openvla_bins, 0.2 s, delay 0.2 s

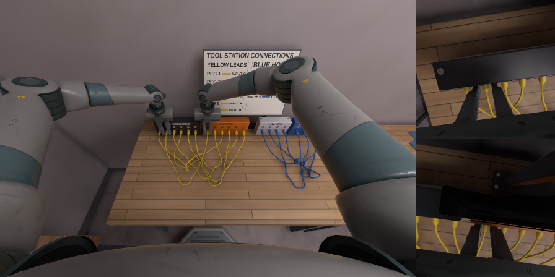R -3 -36 837, 0 62 79, 100 0 0, 21. L -241 -33 836, 0 61 79, 100 0 0, 26. Base. Head 0 52. Camera 701, 0 -61 -79

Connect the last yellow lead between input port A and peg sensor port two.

128 128 126 128 128 128 59 128 128 125 128 128 128 52 128 128 128 128 128
